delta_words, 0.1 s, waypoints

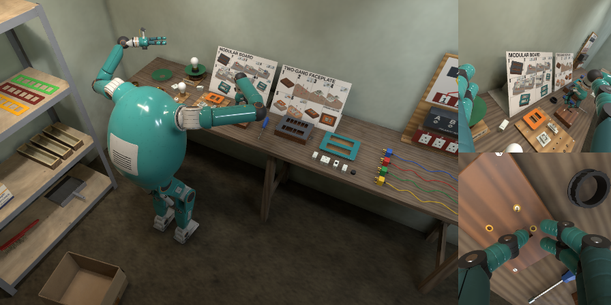R 80 1282 1543, 8 100 2, 86 -8 50, 12, tips 0 -15 145, 12 14 147, -12 14 147. L -394 978 1822, 98 7 16, 18 -35 -92, 126, tips 0 75 145, 12 -74 147, -12 -74 147. Base. Camera 2171, 0 73 68, 100 0 0

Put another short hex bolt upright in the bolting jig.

R right 2 up 3 away 3 ccw 5 tipleft 1 open 42t500476500i500524500m500525500 L right 0 tipaway 1 tipright 1 B500500500
